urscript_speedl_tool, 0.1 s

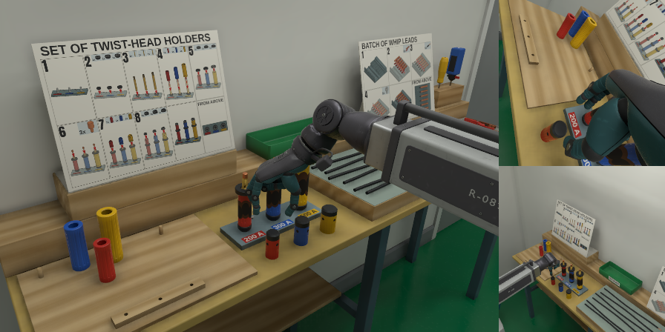R 55 450 743, 0 100 0, -98 0 18, 53, tips 15 14 122, 24 81 123, 6 82 123, -8 30 71, -18 31 63. Base. Camera 572, 1 43 90, 100 -1 0

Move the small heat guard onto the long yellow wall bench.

speedl(in_tool([-0.082, 0.102, -0.207, 0.04, -0.02, 0.94]), a=5)
rq_move(89)
set_thumb([0.000, 0.000, 0.000])
set_index([0.000, 0.000, 0.000])
set_middle([0.000, 0.000, 0.000])
set_ring([0.000, 0.000, 0.000])
set_little([0.000, 0.000, 0.000])
set_base([0.000, 0.000, 0.00])
